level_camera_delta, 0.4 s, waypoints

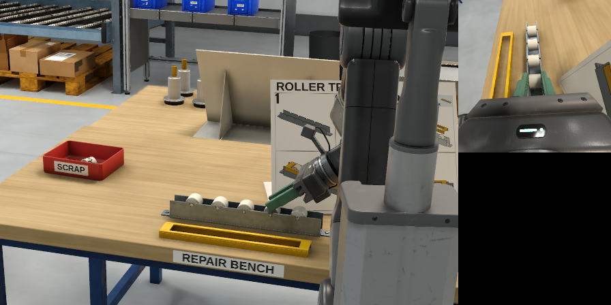R 110 611 1441, -77 61 19, 24 0 97, 26. Base. Camera 1520, 1 33 94, 100 -3 0

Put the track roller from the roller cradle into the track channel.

R500501500500500500516 B500500500
